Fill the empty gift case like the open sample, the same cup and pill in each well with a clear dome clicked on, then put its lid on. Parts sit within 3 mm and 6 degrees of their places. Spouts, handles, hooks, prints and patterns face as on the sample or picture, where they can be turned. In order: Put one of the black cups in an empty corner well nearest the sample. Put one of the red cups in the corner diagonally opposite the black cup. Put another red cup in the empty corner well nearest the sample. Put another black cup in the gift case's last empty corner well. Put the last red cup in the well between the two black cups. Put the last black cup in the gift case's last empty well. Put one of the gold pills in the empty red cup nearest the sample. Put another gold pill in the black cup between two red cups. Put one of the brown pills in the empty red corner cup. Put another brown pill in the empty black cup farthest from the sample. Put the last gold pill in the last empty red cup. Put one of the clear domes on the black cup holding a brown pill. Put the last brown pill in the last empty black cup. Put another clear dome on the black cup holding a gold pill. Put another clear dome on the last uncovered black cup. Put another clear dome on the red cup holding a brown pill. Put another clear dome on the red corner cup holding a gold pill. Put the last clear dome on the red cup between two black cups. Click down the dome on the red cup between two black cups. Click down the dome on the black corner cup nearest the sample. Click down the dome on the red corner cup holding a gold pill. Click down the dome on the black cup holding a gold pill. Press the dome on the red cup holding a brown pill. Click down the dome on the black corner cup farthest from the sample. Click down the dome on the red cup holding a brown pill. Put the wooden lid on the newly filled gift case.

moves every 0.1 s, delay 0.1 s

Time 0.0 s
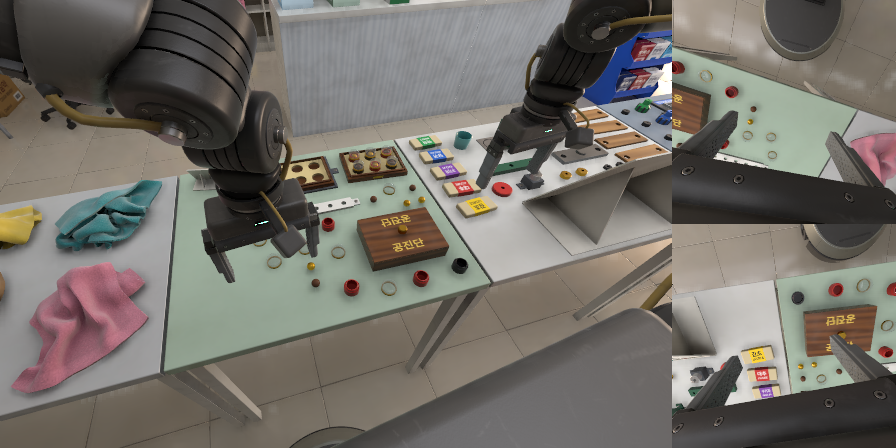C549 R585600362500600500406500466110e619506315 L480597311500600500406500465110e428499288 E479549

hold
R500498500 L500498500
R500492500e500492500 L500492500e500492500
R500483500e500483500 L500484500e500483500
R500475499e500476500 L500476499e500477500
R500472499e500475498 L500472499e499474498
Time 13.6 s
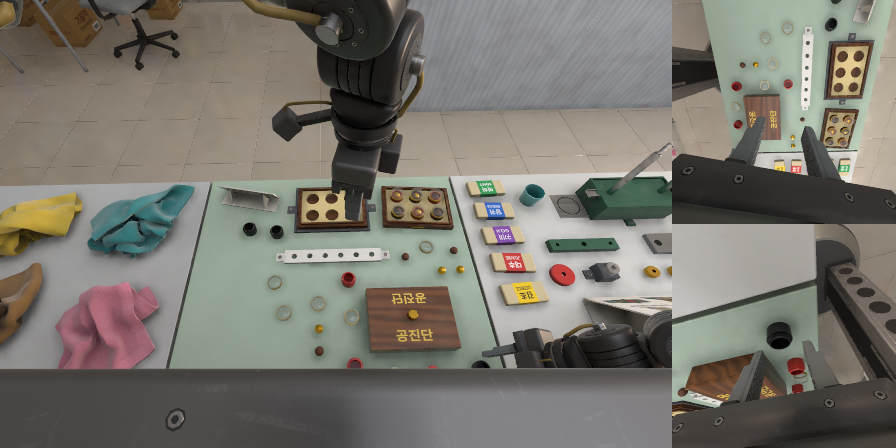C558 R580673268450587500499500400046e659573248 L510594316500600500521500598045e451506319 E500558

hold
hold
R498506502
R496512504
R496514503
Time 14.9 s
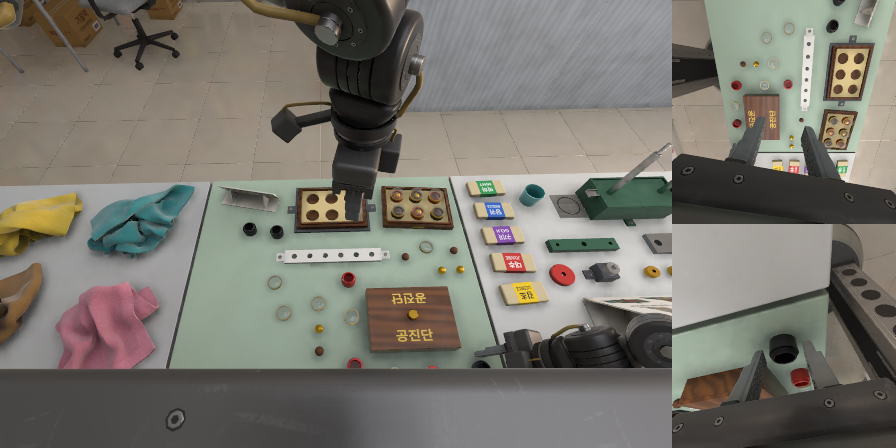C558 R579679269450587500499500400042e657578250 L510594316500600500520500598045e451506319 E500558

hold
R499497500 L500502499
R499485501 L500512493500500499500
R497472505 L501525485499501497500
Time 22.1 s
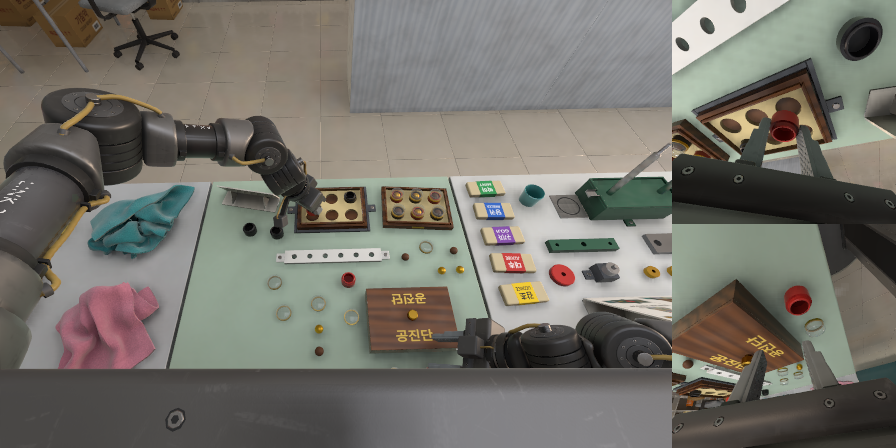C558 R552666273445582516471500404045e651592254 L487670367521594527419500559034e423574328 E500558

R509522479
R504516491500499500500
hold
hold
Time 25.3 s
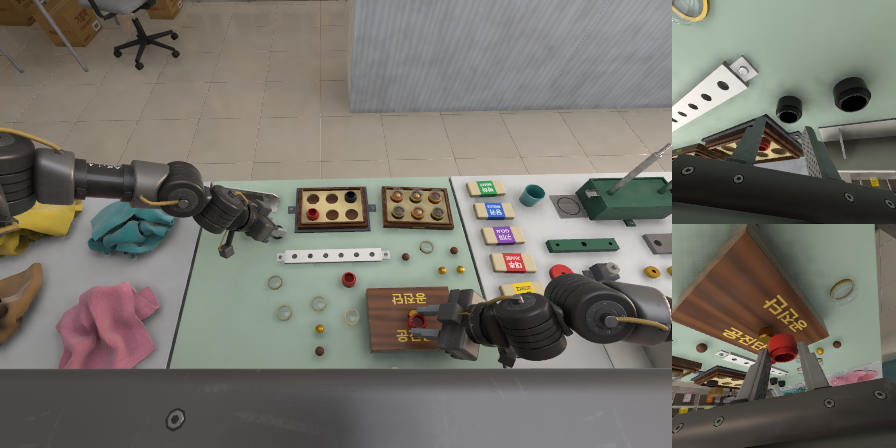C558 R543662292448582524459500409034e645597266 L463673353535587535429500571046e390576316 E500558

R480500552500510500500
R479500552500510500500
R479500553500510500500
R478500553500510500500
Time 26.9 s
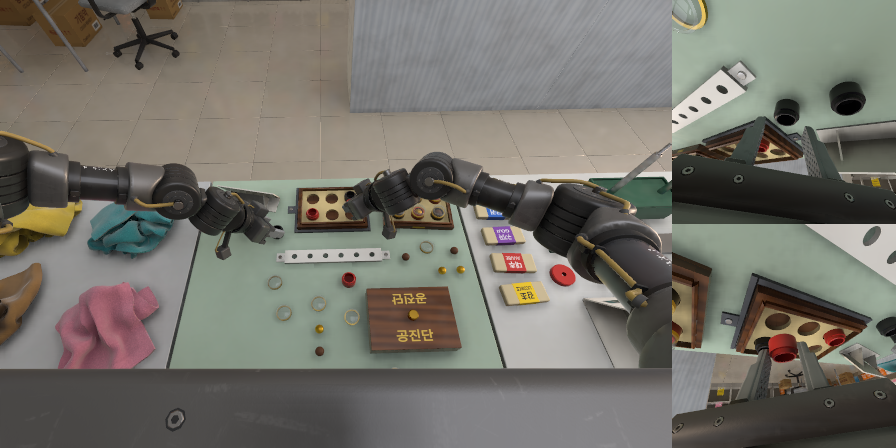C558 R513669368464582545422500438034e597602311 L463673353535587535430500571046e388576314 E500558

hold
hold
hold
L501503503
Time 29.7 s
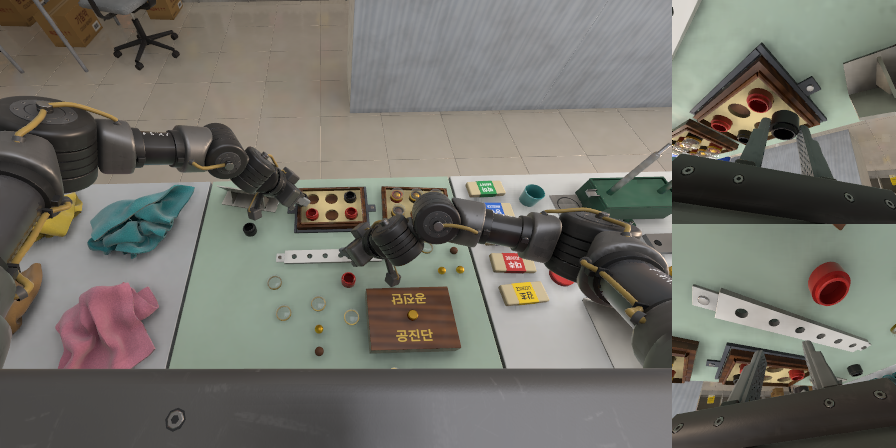C558 R511672337465585540426501433046e601609304 L482669376538587532436500577034e409574325 E500558

R497501454e498509492 L514503516
R498501464499498499500
R498500477
R499500489499499499500
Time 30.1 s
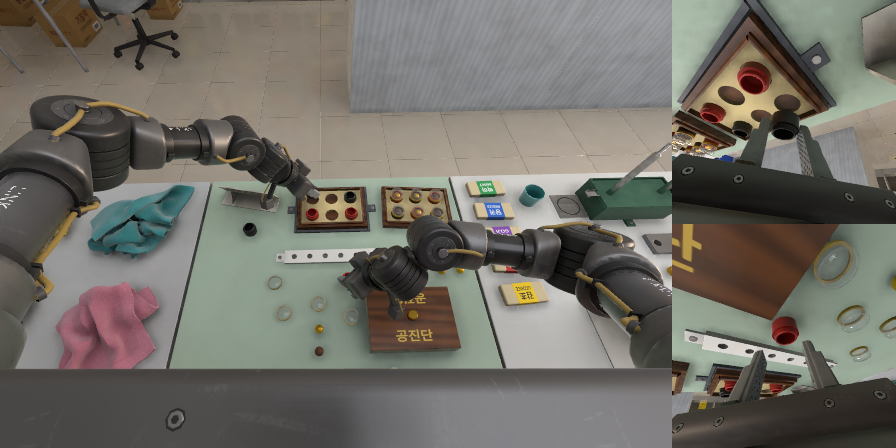C558 R510673320465586537428500430046e601613301 L487670381539586532437500578034e418576327 E500558

hold
L500500501
hold
R500501501 L501501500
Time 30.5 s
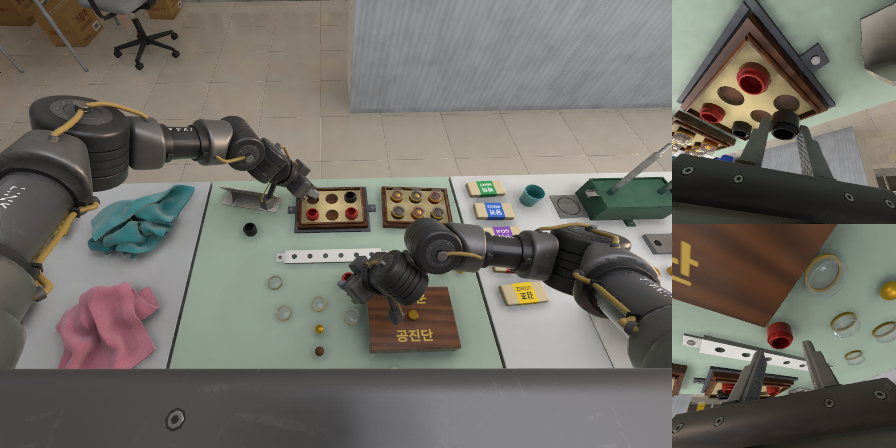C558 R510673319465587536429500430046e600613301 L487670382539586532437500578034e418576327 E500558

R499506503 L500509499
R499511504 L500516499
R500514503 L500517500
R500513501 L500513500
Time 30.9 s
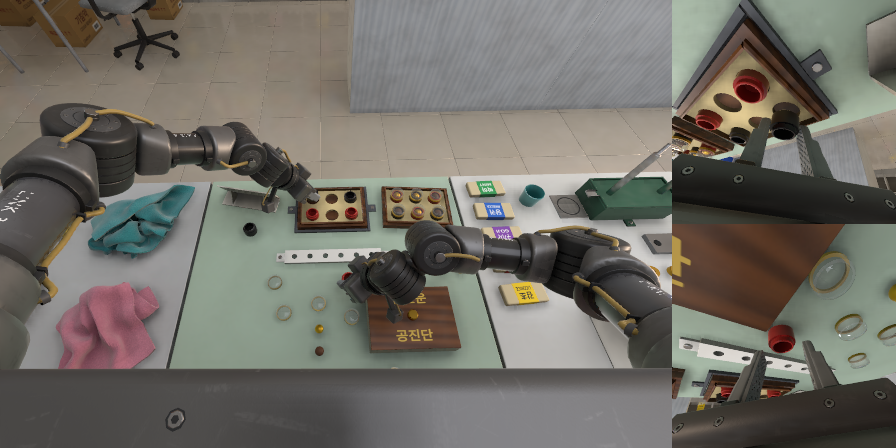C558 R510676320465587536429500430046e601614300 L487674381539586532437500578034e419578327 E500558

R500509500 L500509500
R500504500 L500506499
L500503500
R500501500
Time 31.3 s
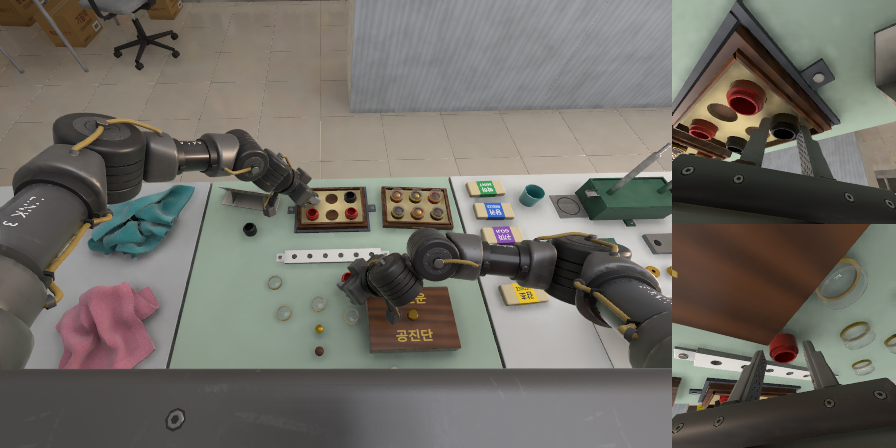C558 R510679320465587536429500430046e601616298 L487678381539586532437500578034e421581326 E500558

hold
R500500500500500500485 L500500500500500500505
hold
hold
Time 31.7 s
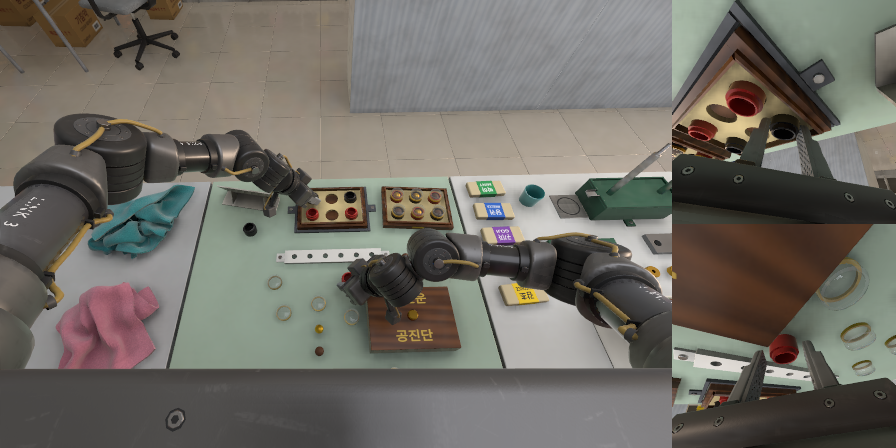C558 R510679320465587536429500430046e601616298 L487678381539586532437500578038e421582326 E500558

hold
R500498500 L500498500
R500488503 L499487500
R498478509500499500500 L497474498499500500500
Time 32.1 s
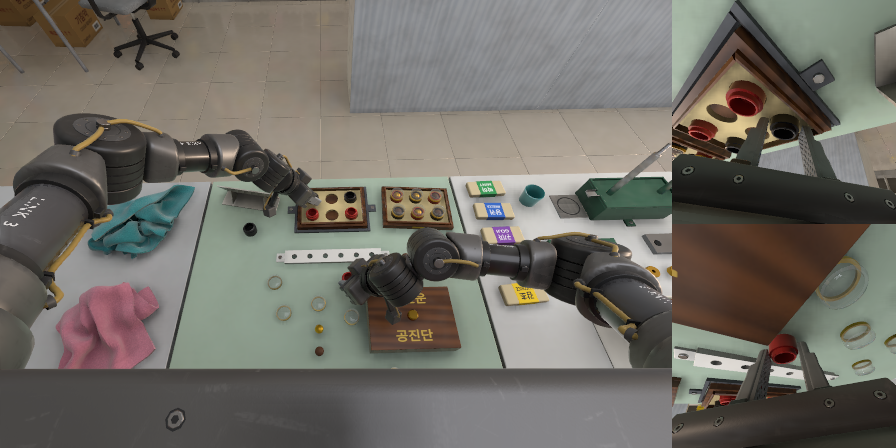C558 R510679320465587536429500430034e601616298 L487678381539586532437500578039e421582326 E500558

R495477525500498500500 L488465493499499501500e478471503
R492484541500497500500 L477465486498498502507e469468500
R491491551500497500500 L466475479497498503500e463473495
R490495553500496500500 L460486475496498504500e463482491
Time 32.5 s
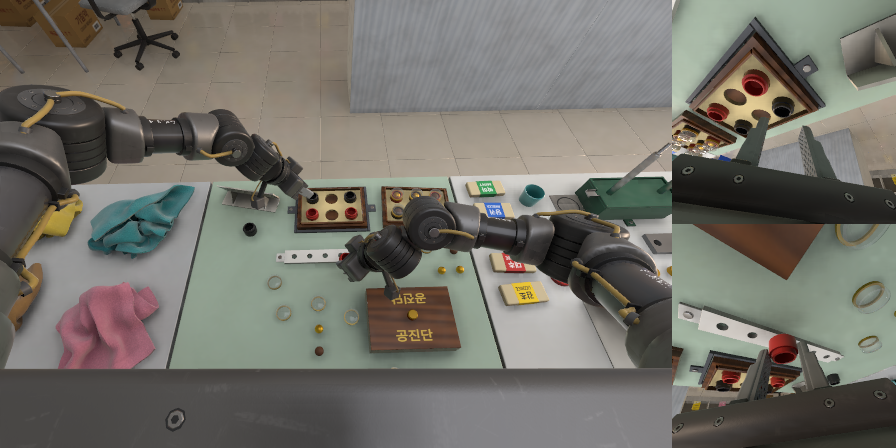C558 R508671332464587535431500428034e598610305 L480664378537588531436500577040e412571327 E500558

R490497554501496500500 L456495473496497504500e463487488
R490499554501496500500 L455499472496497504500e464490486
R491499553500496500500 L455502471496497504500e466491485
R491498553500496500500 L456505473496497504500
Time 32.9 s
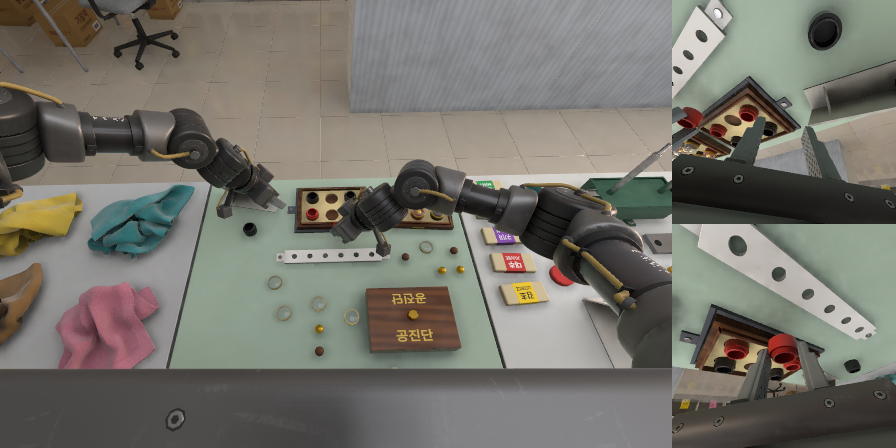C558 R504670354462587532435500424034e592604312 L463662367531591528433500574046e397565322 E500558

R491498554501496500500 L459514475496497504500
R491499551501497500500e467482516 L465523478496498503500
R493500542501497500500 L478526485498499502500
R495499532 L489524493499499501500
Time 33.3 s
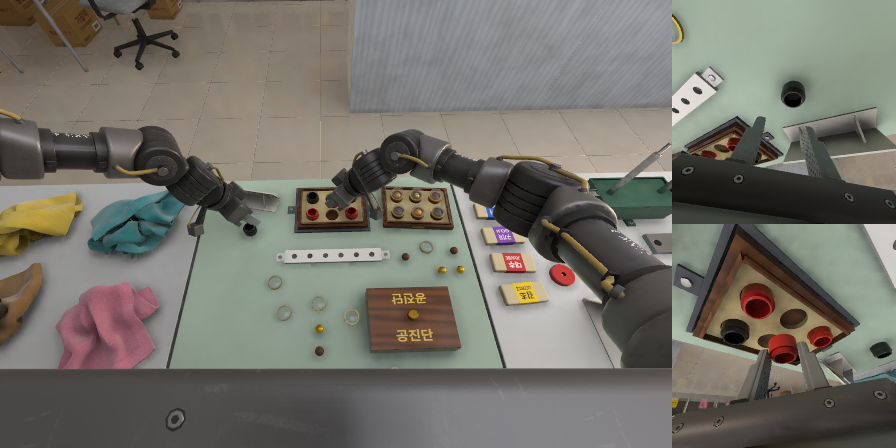C558 R500670375460586530439500420034e580597319 L447668357525594524430500572046e386566316 E500558

R498500516 L497515498
R500499506500500500500
hold
hold
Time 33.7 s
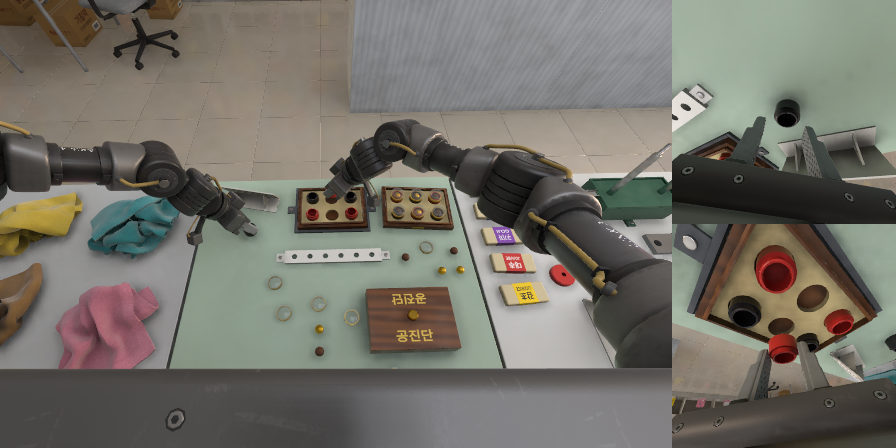C558 R499670382460586530440500420034e573594321 L445674356525594524430500571046e385570314 E500558

hold
hold
R500510499 L500506502
R500518499 L499511503
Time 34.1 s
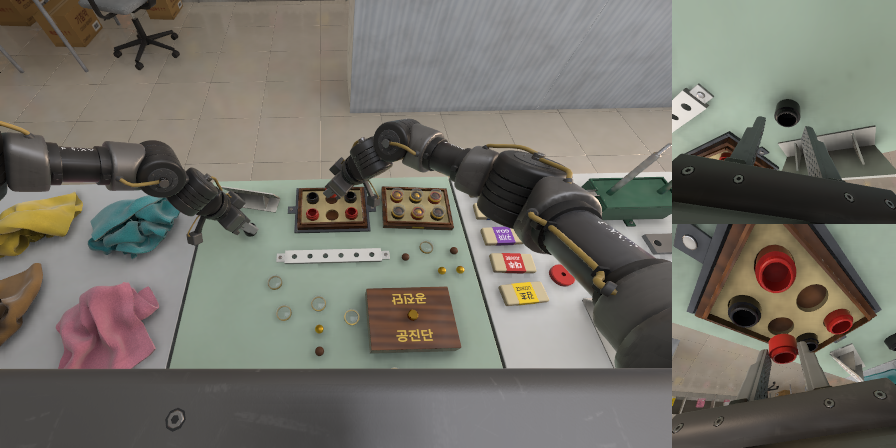C558 R499670382460586530440500420034e573594321 L445674356525594524430500571046e386570314 E500558

R499518499 L499514502
R499512499 L499513501
R500509499 L500509499
R501506500 L500504500
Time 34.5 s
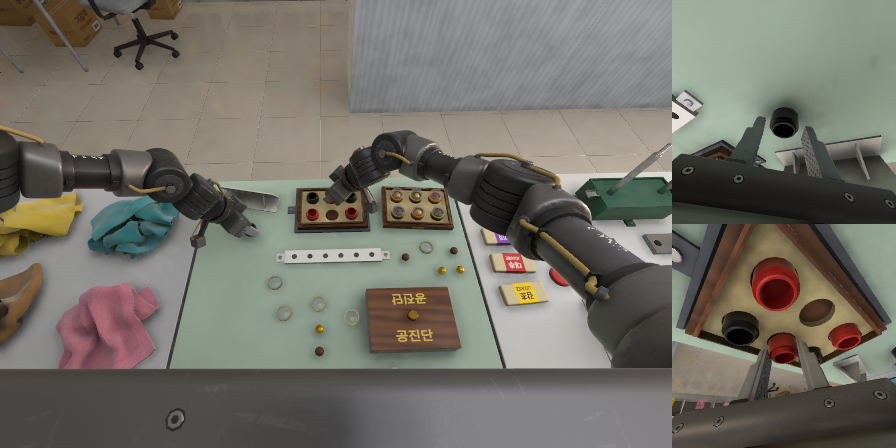C558 R499677381460586530440500420034e571597320 L445679357525594524430500571046e387573314 E500558

R501503500
R500501500 L501501500
hold
R500500500500500500510 L500500500500500500485
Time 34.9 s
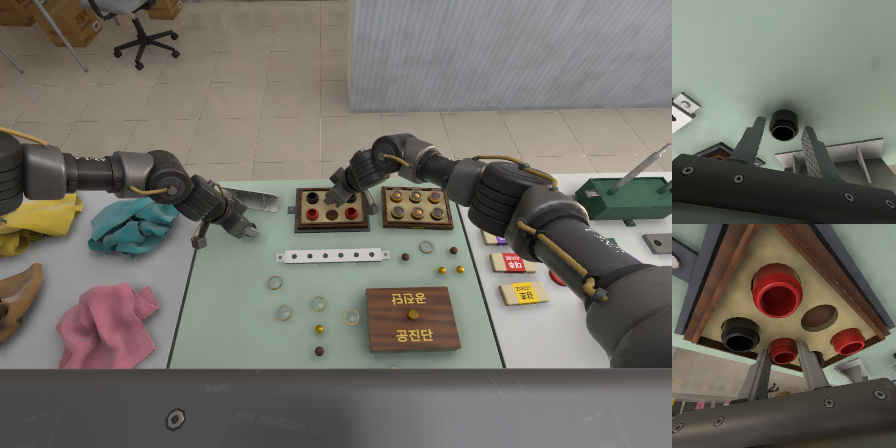C558 R499678381460586530440500420034e570598319 L445680357525594524430500571046e387574315 E500558

R500500500500500500505
hold
hold
hold
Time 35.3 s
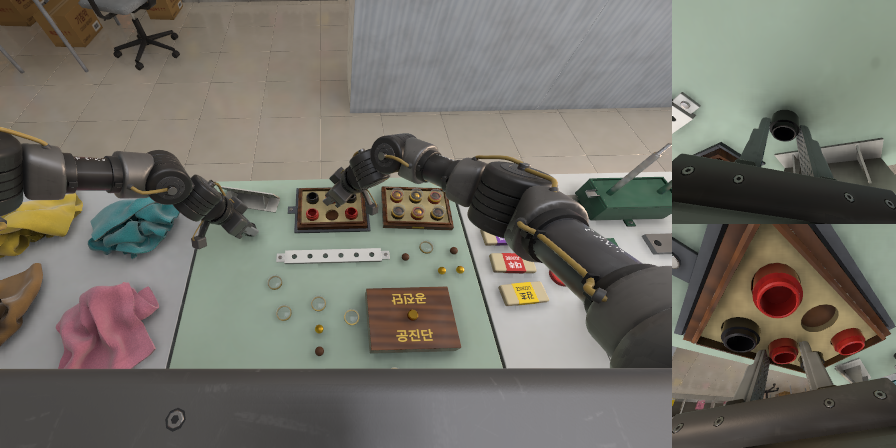C558 R499678381460586530440500420039e570598319 L445680357525594524430500571034e387574315 E500558

hold
R500497499 L500498499
R503487498 L502488500
R508477495500499499500 L506476501e500482505
R523477485499499498500 L521472504500498500500
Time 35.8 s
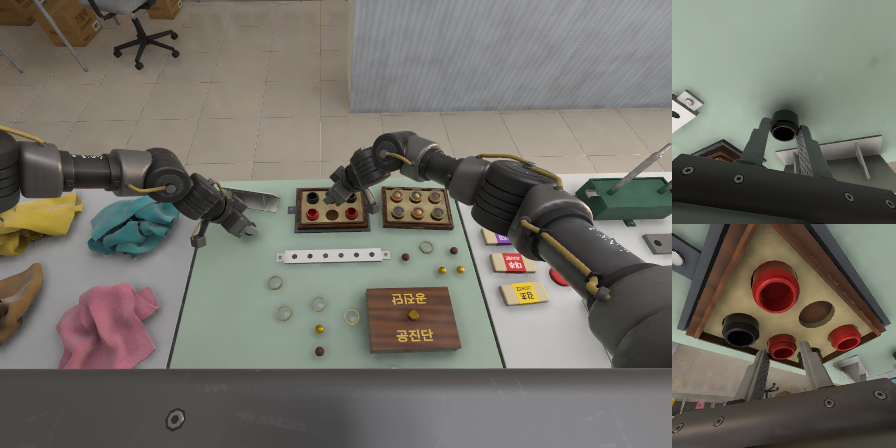C558 R500675381460587530440500420039e571597320 L446677357525594524430500571034e387573314 E500558

R536483475498499498500e548495496 L536477507500497500500
R545492470498498498500e553498491 L547486509500496501500
R547497469498498498494e551499487 L550493511500496501500
R547501468498498498500e550500483 L551498510500496500500
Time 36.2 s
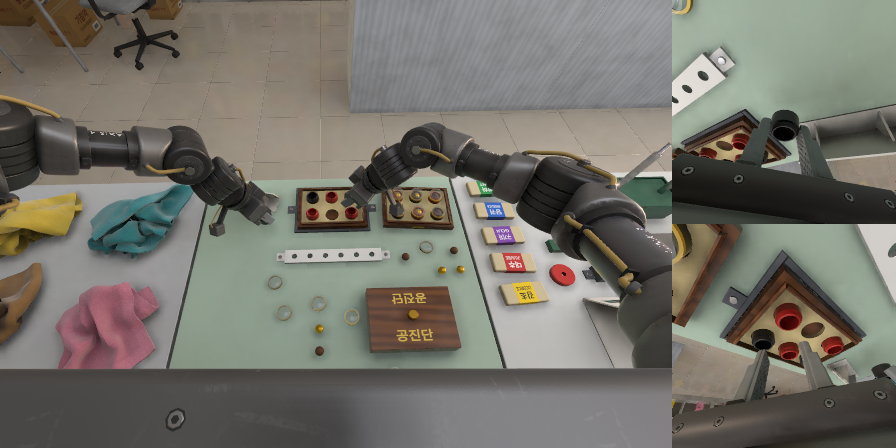C558 R514668371462588528442501418039e588595319 L460669360523594525427500568034e394568320 E500558

R547501468498498498500 L550500510500496500500
R547501467498498498500 L550499510500496500500
R547500467497498498500 L550499510500496500500
R547501467497498497500 L551500510500495500500e550505509
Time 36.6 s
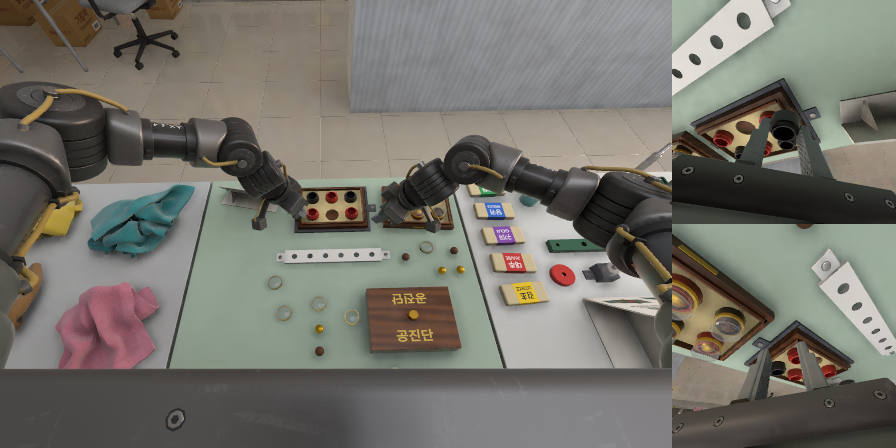C558 R533668358464590525444501417033e608594311 L481668364522594526423500564034e413571327 E500558

R547501468498498497500 L548502509500496500500e549505506
R546501469498498498500 L537503508500497500500e540505503
R546500469498498498500 L526504505500498500500
R545500469498498497500 L514503502
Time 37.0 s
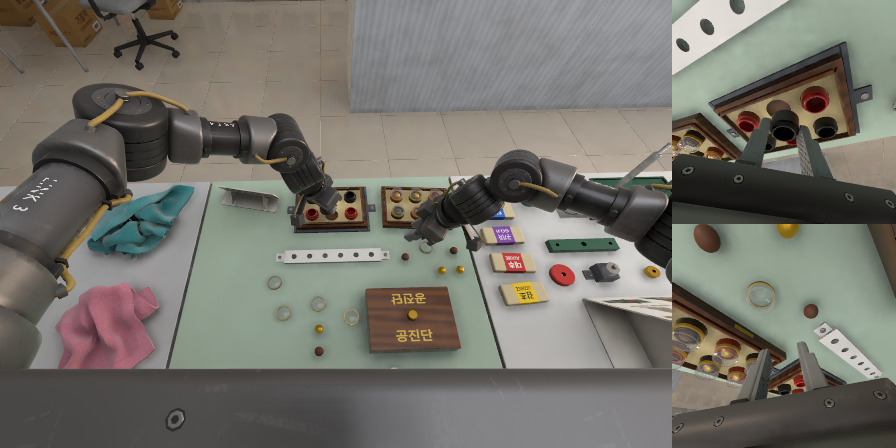C558 R552668345466592522446500416033e625592300 L498670368520594527420500560034e432573329 E500558

R545500469498498497500 L505501501501499500500
R545502469498498497500
R543505471
R534511477499499498500e521491474 L499500499
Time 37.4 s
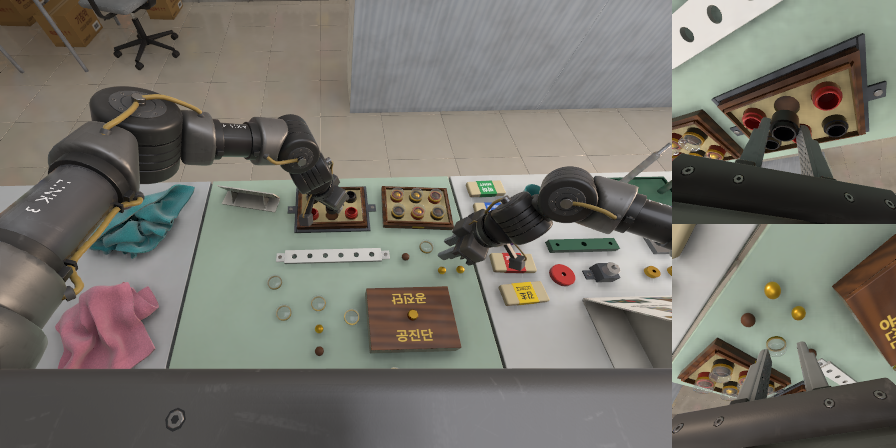C558 R571669333469593519449500414033e639587287 L501670368520594528419500559034e437574329 E500558

R522514485e511495485
R510510493e504498494
R503504498e501501497
hold
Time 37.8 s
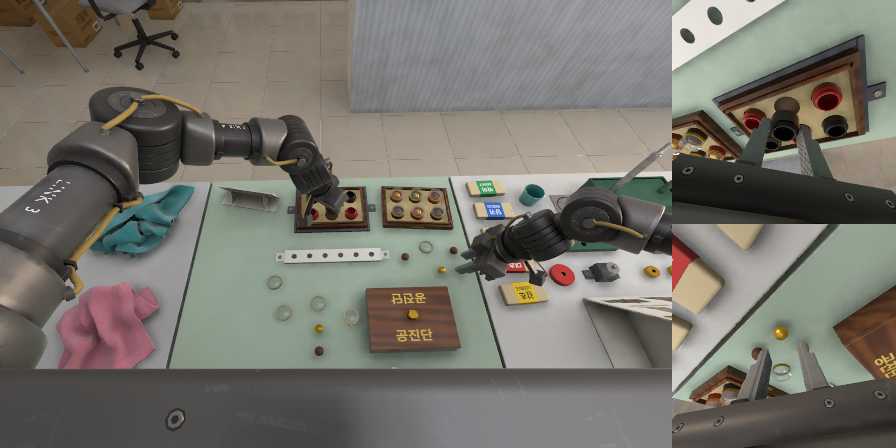C558 R579673327471594518449501414033e645585280 L500670368520594528419500559034e436574329 E500558

hold
hold
R502508499 L500509500
R503516499 L500517500
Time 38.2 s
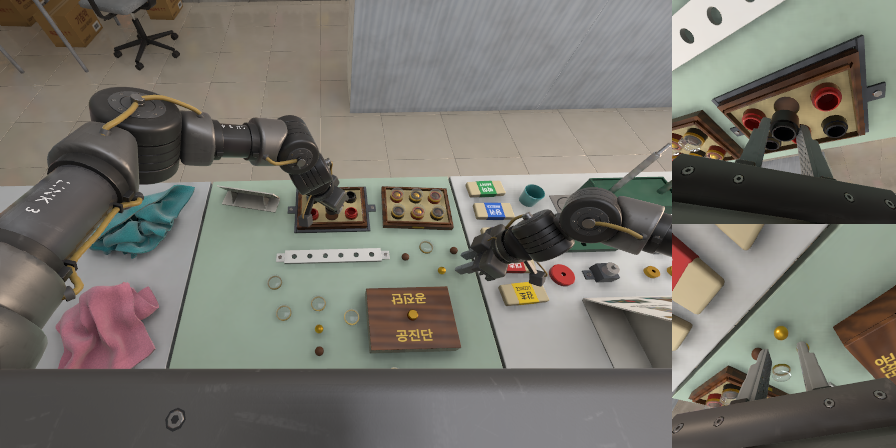C558 R579674327471594518449501414033e645585279 L500670368520594528419500559034e436574329 E500558

R502519498 L500519500
R501515500 L500512501
R501509500 L500508500
R500504500500500500500 L500506500
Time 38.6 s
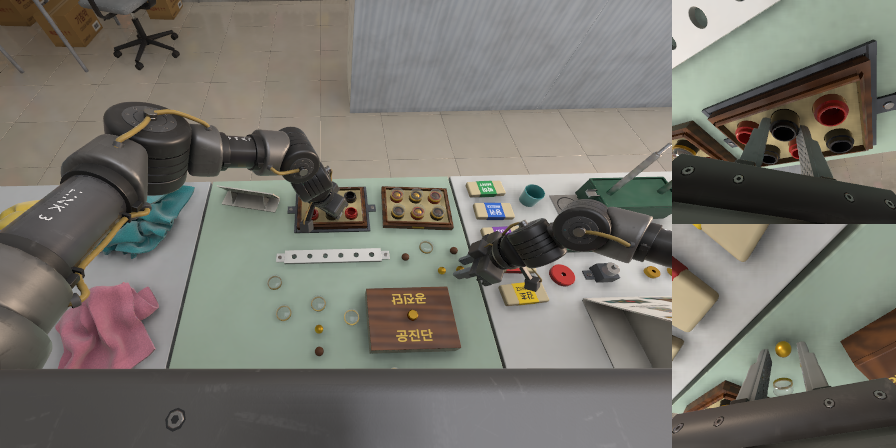C558 R580680327470594518449500414033e644588278 L500677368520594528419500559034e438579328 E500558

hold
hold
hold
R500500500500500500484 L500500499500500500506
hold
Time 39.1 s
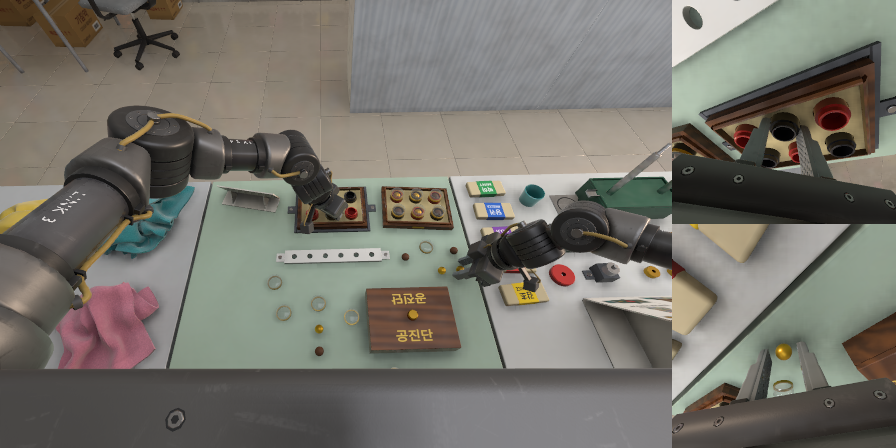C558 R580681327470594518449500414033e644589278 L501678368520594528419500559034e438580328 E500558

hold
hold
hold
hold
R498492501 L500493498500501500500
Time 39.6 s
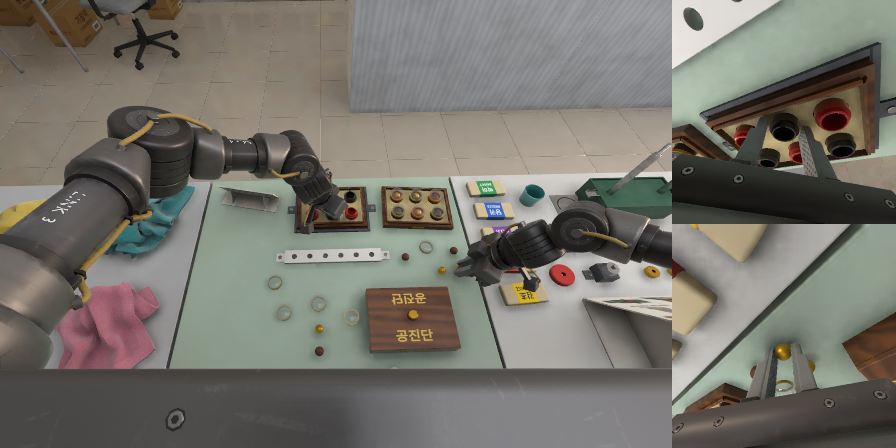C558 R580681327470594518449500414019e644589279 L501678368520594528419500559040e438580328 E500558

R495479503500502500500 L499480495500502500500
R484472510500506500500 L498476483500506499500e483482505
R468476519500512500500 L497483464500513500500e477485503
R455485527500516500500 L496494448500518500500e476490501
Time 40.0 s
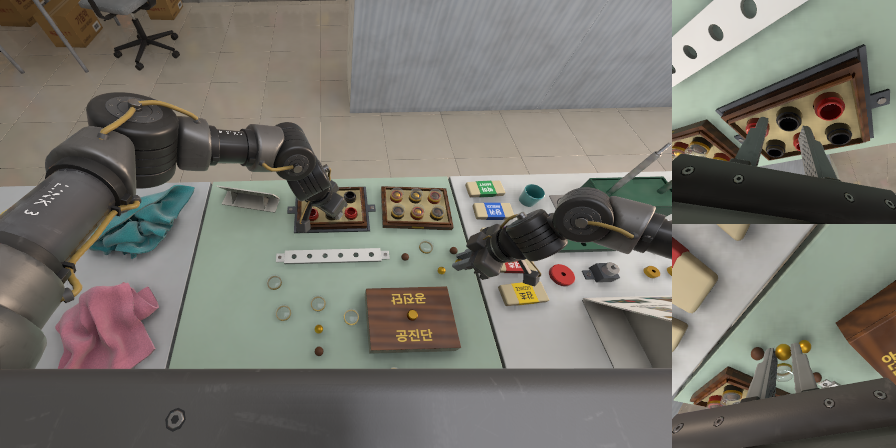C558 R576673329471594519444500417019e643587280 L500672363522594527423500564040e434576329 E500558

R450493530500518500500 L495498443500520500500
R450498531500519500500 L494500443499520500493
R451499531500519500500e451512541 L496500442499521500500
R451499530500519500500 L496501441499521500500
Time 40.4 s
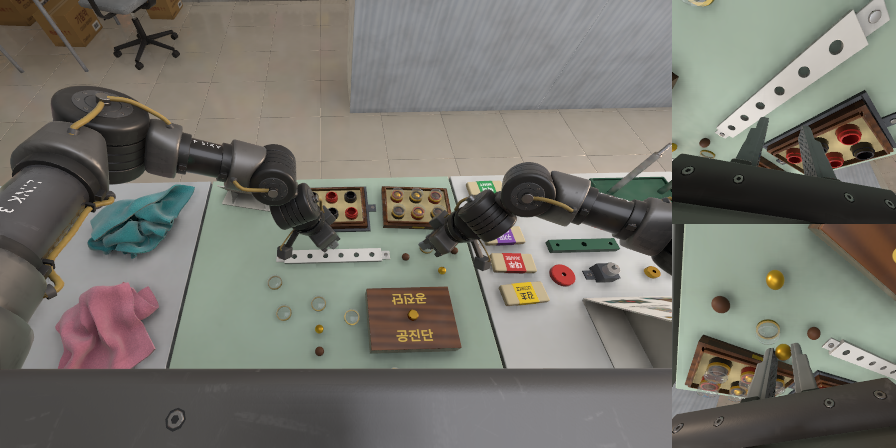C558 R556671342477594526425500434019e629593295 L498670340528594520443500582033e425574329 E500558

R452500530500519500500 L496501442500520500500e492502498
R451500530500519500500 L495500442500520500500e495503498
R451499530500519500500 L496500442500521500500e498506498
R451500530500519500500 L496501441499521500500e501509498
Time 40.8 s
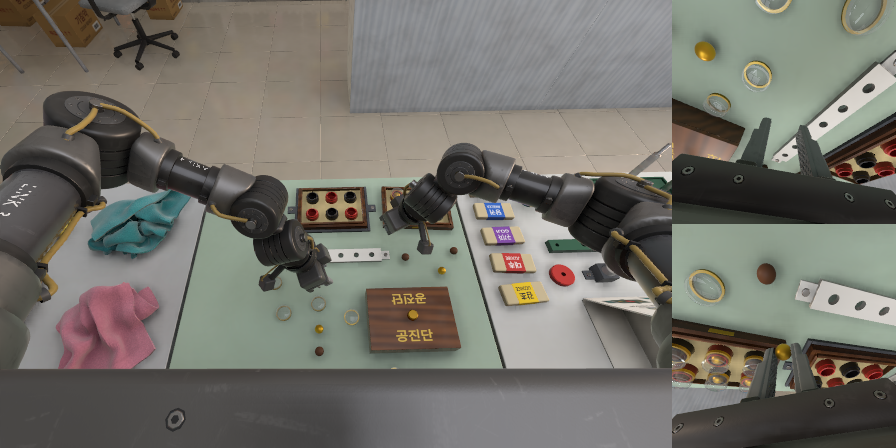C558 R536671354485594531410500456019e607596310 L496671316533594511469499595033e421575328 E500558

R451499530500519500500 L496500442499520500500e505511497
R457499526501516499500 L496502450500518500500e506512497
R466499521501513499500 L497508462500513500500
R478500514501509500500 L499510476499508500500
